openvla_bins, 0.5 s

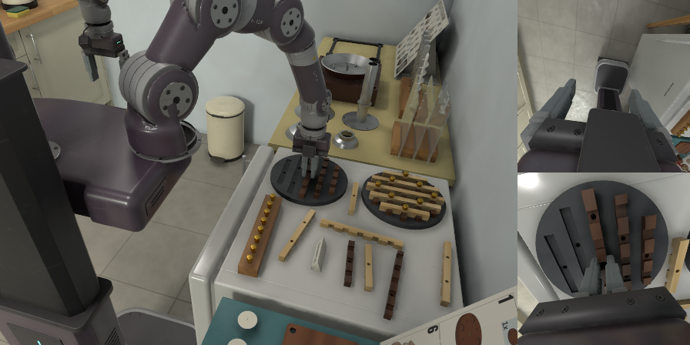R 143 -3 1098, 1 80 60, 96 17 -24, 13. L -410 -260 1074, -3 79 62, 96 19 -19, 94. Base. Camera 704, 3 -79 -62

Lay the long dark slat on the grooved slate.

129 130 129 134 125 132 1 128 128 128 128 128 128 255 128 128 128
